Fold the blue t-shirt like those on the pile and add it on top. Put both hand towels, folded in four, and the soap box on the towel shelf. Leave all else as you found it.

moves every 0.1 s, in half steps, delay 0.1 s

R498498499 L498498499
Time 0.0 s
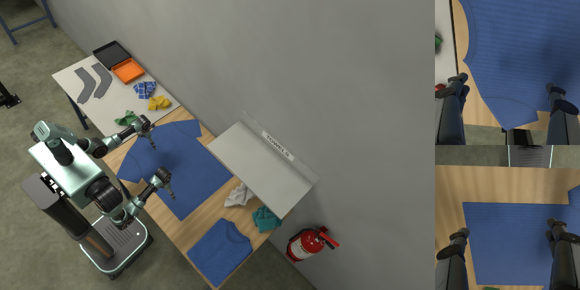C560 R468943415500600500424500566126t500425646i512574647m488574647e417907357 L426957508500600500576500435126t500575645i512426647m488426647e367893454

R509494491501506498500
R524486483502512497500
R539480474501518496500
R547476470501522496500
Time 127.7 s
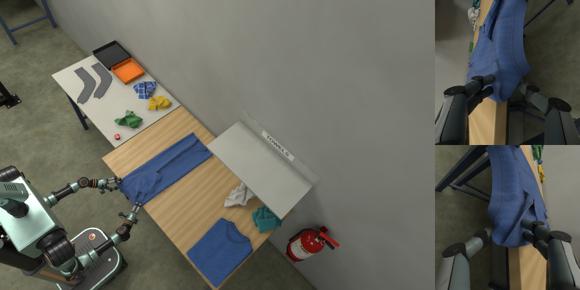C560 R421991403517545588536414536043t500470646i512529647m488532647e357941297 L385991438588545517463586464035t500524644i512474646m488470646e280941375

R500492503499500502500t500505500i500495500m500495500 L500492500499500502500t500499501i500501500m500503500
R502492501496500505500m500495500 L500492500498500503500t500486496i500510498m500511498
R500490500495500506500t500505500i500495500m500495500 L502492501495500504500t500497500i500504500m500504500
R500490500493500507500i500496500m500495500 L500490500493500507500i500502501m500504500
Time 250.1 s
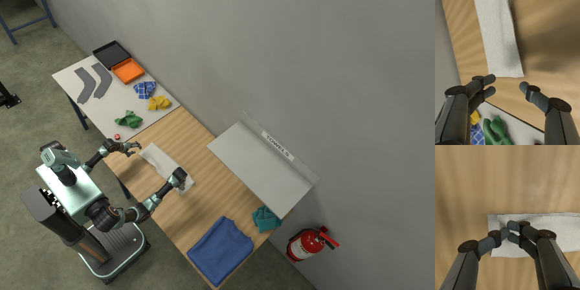C560 R485969434494600508424490564000t500492643i512509645m488508645e436932373 L408969497554577534436564458039t500529646i512472647m488472647e322942421

R495510528491534496500
R495512524492530497500
R496522522497520498500
R497532518
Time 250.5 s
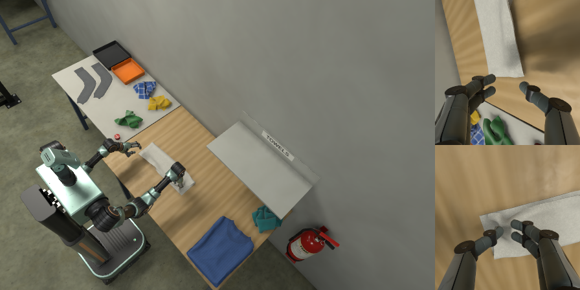C560 R484971440498600503441496581011t500485646i512513646m488513646e433929380 L408969497554577534436564458039t500529646i512472647m488472647e322942421

R497540515
R497540510500500500500
R498526506
R499508502
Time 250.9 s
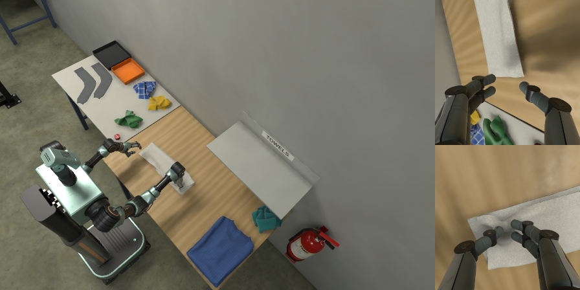C560 R484980443498600502442497582011t500485646i512513646m488514646e433928382 L408969497554577534436564458039t500529646i512472647m488472647e322942421

hold
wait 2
R500500497
R500504497
R498506499
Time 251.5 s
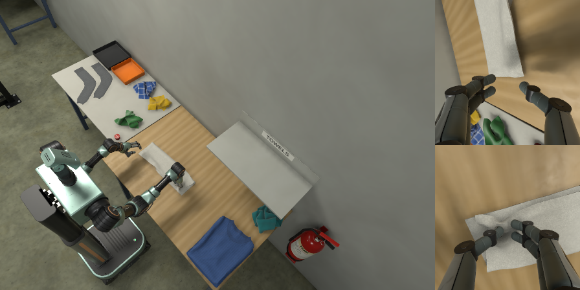C560 R484981443498600502442497582011t500485646i512513646m488514646e433928382 L408969497554577534436564458039t500529646i512472647m488472647e322942421

R498508499
R498508499
R498508499
R498508499
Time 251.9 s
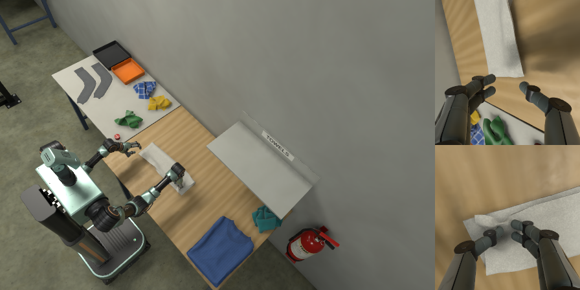C560 R484982443498600502442497582011t500485646i512513646m488514646e433928382 L408969497554577534436564458039t500529646i512472647m488472647e322942421

R500508497
R498498499
R498496499
hold
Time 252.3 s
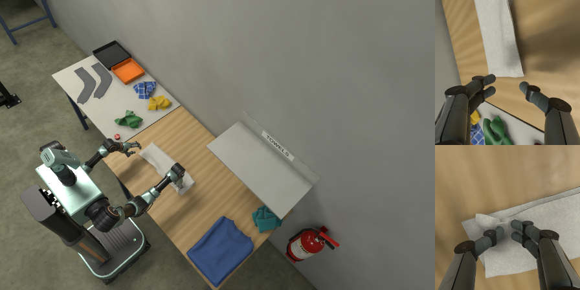C560 R484983443498600502442497582011t500485645i512514646m488514646e433928382 L408969497554577534436564458039t500529646i512472647m488472647e322942421

Ri500501500
Ri500501501
Rt500499500
Rt500497500i500503501m500502500
R501500496t500496500i500504500m500503500
R502500494m500502500
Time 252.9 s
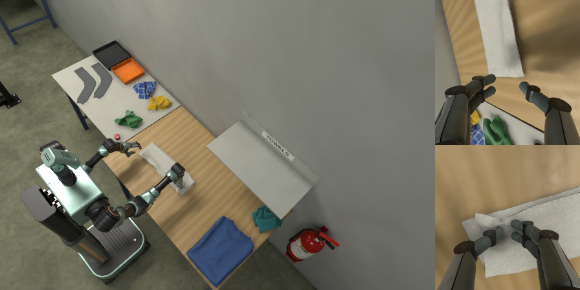C560 R484983443498600502442497582013t500484645i512514647m488514646e433928382 L408969497554577534436564458039t500529646i512472647m488472647e322942421

R503500492t500493500i500507500m500506500
R503500492m500503500
R503500492t500490500i500509500m500507500
R503500492t500492501
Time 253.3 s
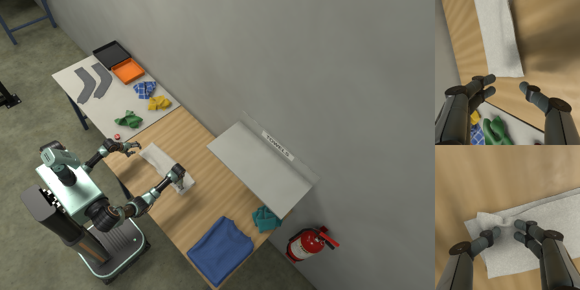C560 R485983442498600502442497582023t500479645i512520646m488518646e433929381 L408969497554577534436564458039t500529646i512472647m488472647e322942421

R503500492t500489501i500510500m500509500
R503500492t500491501i500509500m500508500
R503502492t500489500i500511500m500510500
R503502492t500490500i500509500m500510500
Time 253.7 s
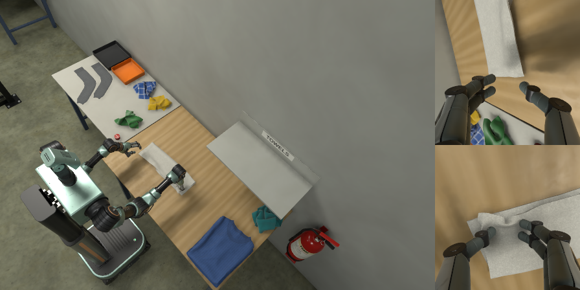C560 R485983441498600502442497582039t500471645i512529646m488526646e434929380 L408969497554577534436564458039t500529646i512472647m488472647e322942421

R503500492t500489500i500509500m500510500
R503500492t500488501i500509500m500510500
R503500492m500508500
R503502492t500493500i500506500
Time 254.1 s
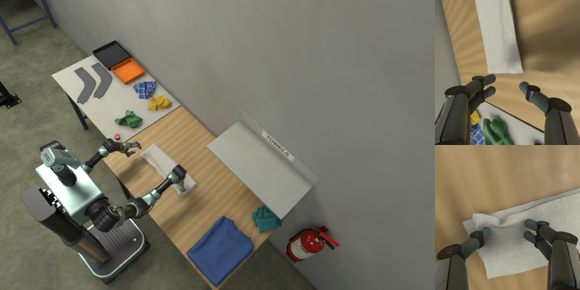C560 R486984440498600502442497582058t500462645i512538646m488536646e434929379 L408969497554577534436564458039t500529646i512472647m488472647e322942421

R503502492t500500501i500500501m500500501
R503500492t500508499i500493500m500493500
R503500492t500507500i500494500m500494500
R503502492t500501500i500497500m500498500
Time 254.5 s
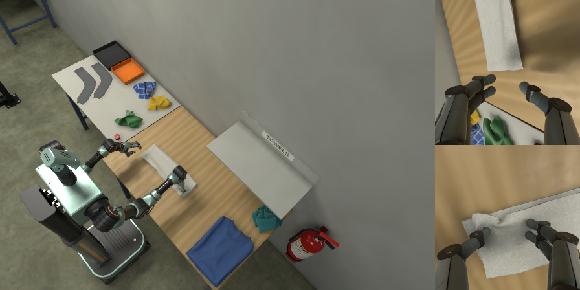C560 R487984438498600502442497582053t500466645i512536646m488535646e435930378 L408969497554577534436564458039t500529646i512472647m488472647e322942421

R503500492t500493500i500505500m500505500
R503500492t500496500i500501500m500501500
R503502492t500488500i500508500m500509500
R503500492t500494501i500502500m500504500
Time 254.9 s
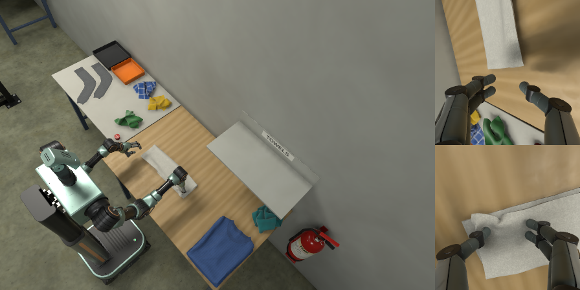C560 R488984437498600502442497582058t500463645i512539646m488538646e435930378 L408969497554577534436564458039t500529646i512472647m488472647e322942421

R503500492t500485500i500511500m500512500
R503502492t500491501i500505500m500505500
R503500492t500482500i500514500m500513500
R503500492t500488500i500507500m500507500
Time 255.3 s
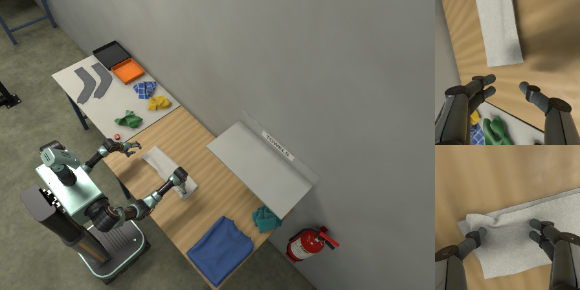C560 R489984436498600502442497582072t500456645i512545646m488545646e435930377 L408969497554577534436564458039t500529646i512472647m488472647e322942421

R503502492t500482498i500514499m500514499
R503500492t500486498i500510499m500511499
R503500492i500509499
Ri500504500
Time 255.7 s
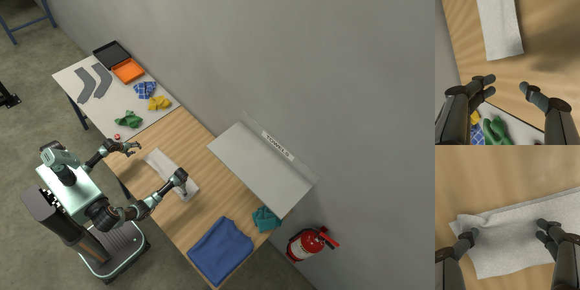C560 R489984435498600502442497582101t500440644i512558646m488558646e436930376 L408969497554577534436564458039t500529646i512472647m488472647e322942421

Rt500507501i500498501m500498501
Rt500520502i500488502m500488502
Rt500534499i500477501m500477501
Rt500543494i500468499m500468499
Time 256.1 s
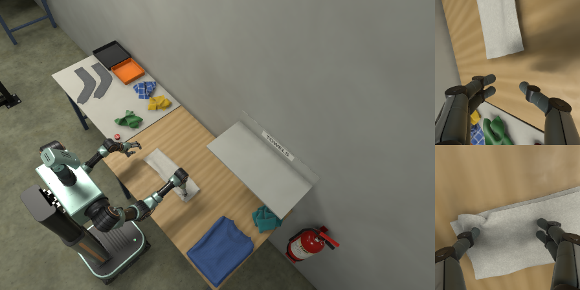C560 R490984435498600502442497582089t500448646i512554647m488555647e436930376 L408969497554577534436564458039t500529646i512472647m488472647e322942421

Rt500533493
Rt500518495i500483497m500483497
Rt500516496i500480495m500480495
Rt500507500i500487497m500487497
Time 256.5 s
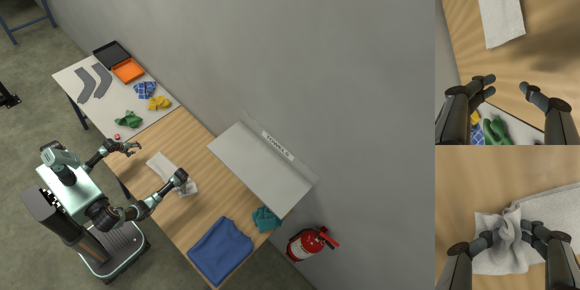C560 R490984435498600502442497582024t500485640i512526645m488527645e436930376 L408969497554577534436564458039t500529646i512472647m488472647e322942421

Rt500500503i500495500m500495500
Rt500497503m500499501
Rt500496503i500500501m500500501
Rm500500501
Ri500500501m500501501
Rt500498501
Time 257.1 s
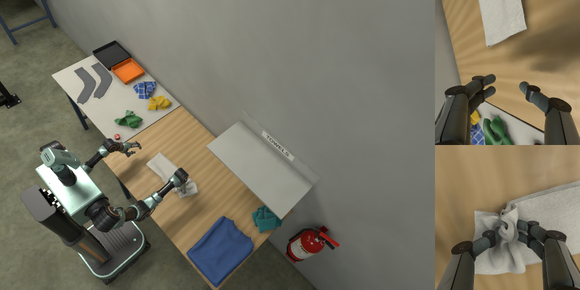C560 R490984435498600502442497582020t500484644i512521646m488522646e436930376 L408969497554577534436564458039t500529646i512472647m488472647e322942421

Ri500501501
Rt500498501
Rm500501501
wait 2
R496500505503506502500t500498501 L503498500494500501500
R495498511504512505500t500496501i500502500m500501500 L506498499490500503500
R495498511505510506500t500492501i500503500m500503500 L508498499488500503500
R495498506506504505500 L511498498485500504500
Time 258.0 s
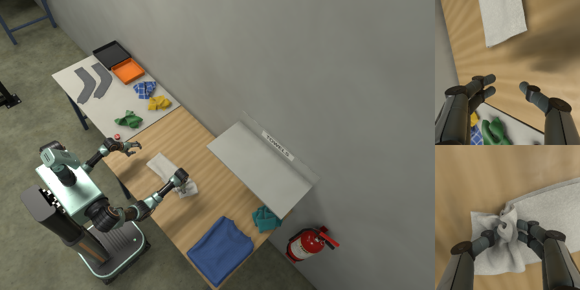C560 R489983436496600504446495584024t500481645i512522646m488522646e437930376 L408969497553579532435562456039t500529646i512472647m488472647e323942423

R496498502505500504500t500490500i500505500m500505500 L513498499483500503500
R496496502505500504500m500503500 L512498497482500504500
R498496503505500506500t500489500i500506500m500506500 L516498494482500504500
R498496503505500506500t500491500 L519498494481500506500
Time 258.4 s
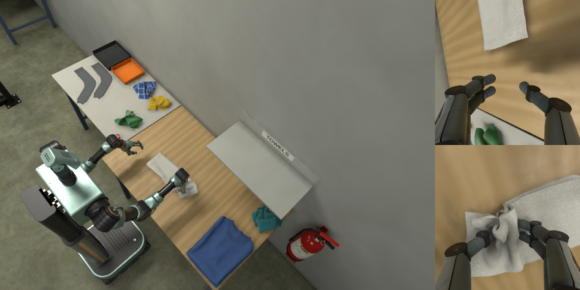C560 R488983437493599507447490585037t500472645i512526646m488526646e437930375 L411969496551583522434554449039t500529646i512472647m488472647e327942429

R498496503506500505500t500490500i500506500m500506500 L523500492478500506500
R496496502506500505500t500491500i500505500m500505500 L526500492476500505500
R496496502505500506500t500492500i500505500m500505500 L528502488475500504500
R496496502505500506500t500491500i500506500m500506500 L531502488474500506500
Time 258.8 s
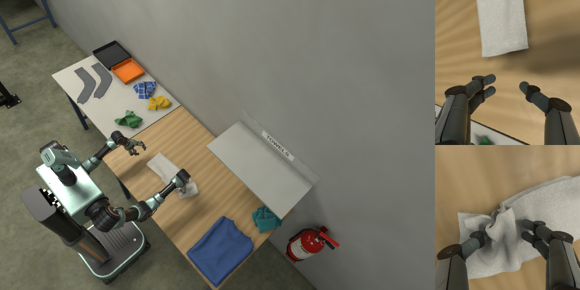C560 R488982438489599511448485584052t500463645i512532646m488532646e439930374 L416970495548587509432543441039t500529646i512472647m488472647e334941435

R496498502506500505500 L531504488475500507500
R497498500506500505500t500493500i500506500m500506500 L534504487475500507500
R497496500506500505500 L532504486475500507500
R496496502504500505500t500494500i500505500m500505500 L532504486476500505500
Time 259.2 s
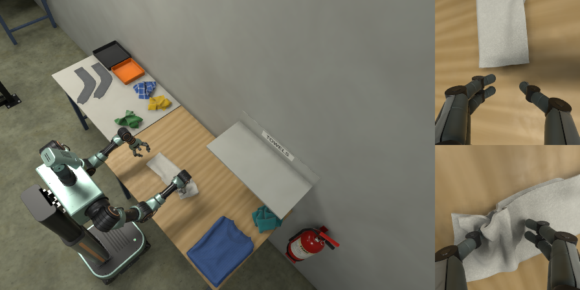C560 R487982439485598515449479583065t500456645i512538646m488538646e440930373 L423971492544589492430529434039t500529646i512472647m488472647e343939442

R496496502504500505500 L529506487478500504500
R498496503506500505500t500494500i500505500m500505500 L529508487479500505500
R496496502506500505500 L528508488485500504500
R496496502505500506500t500495500i500505500m500505500 L527510487490500503500
